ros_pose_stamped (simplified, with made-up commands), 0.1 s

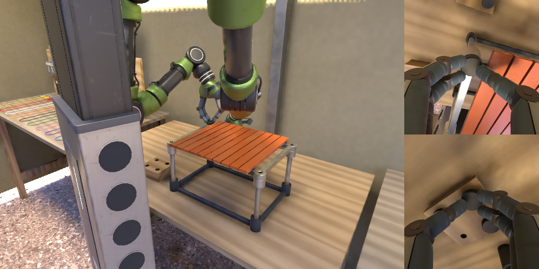R 505 228 39, 0 0 -100, -24 -97 0, 12, tips 0 -14 144, 12 15 146, -12 14 146. L 352 200 214, 0 0 -100, 44 -90 0, 12, tips 0 14 143, 12 -15 146, -12 -15 146. Base. Camera -251 -594 557, 53 76 -38, 81 -58 -1
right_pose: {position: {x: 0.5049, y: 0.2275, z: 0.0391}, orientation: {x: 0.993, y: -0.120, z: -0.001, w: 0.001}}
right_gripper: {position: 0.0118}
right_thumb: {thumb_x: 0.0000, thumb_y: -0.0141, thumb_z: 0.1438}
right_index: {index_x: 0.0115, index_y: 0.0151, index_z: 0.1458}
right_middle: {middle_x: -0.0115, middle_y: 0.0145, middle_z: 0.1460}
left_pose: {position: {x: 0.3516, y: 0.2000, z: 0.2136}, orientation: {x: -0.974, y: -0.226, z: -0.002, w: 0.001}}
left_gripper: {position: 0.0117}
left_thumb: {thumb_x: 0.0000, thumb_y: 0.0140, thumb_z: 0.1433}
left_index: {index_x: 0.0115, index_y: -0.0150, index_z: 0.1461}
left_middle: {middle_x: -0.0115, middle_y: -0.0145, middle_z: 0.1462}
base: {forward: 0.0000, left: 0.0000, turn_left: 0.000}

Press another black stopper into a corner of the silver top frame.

right_pose: {position: {x: 0.5050, y: 0.2279, z: 0.0381}, orientation: {x: 0.993, y: -0.120, z: -0.001, w: 0.002}}
right_gripper: {position: 0.0000}
right_thumb: {thumb_x: 0.0000, thumb_y: -0.0009, thumb_z: 0.1381}
right_index: {index_x: 0.0115, index_y: 0.0042, index_z: 0.1419}
right_middle: {middle_x: -0.0115, middle_y: 0.0031, middle_z: 0.1416}
left_pose: {position: {x: 0.3516, y: 0.1998, z: 0.2133}, orientation: {x: -0.974, y: -0.226, z: -0.002, w: 0.001}}
left_gripper: {position: 0.0002}
left_thumb: {thumb_x: 0.0000, thumb_y: 0.0032, thumb_z: 0.1391}
left_index: {index_x: 0.0115, index_y: -0.0046, index_z: 0.1422}
left_middle: {middle_x: -0.0115, middle_y: -0.0041, middle_z: 0.1422}
base: {forward: -0.0001, left: -0.0001, turn_left: 0.000}
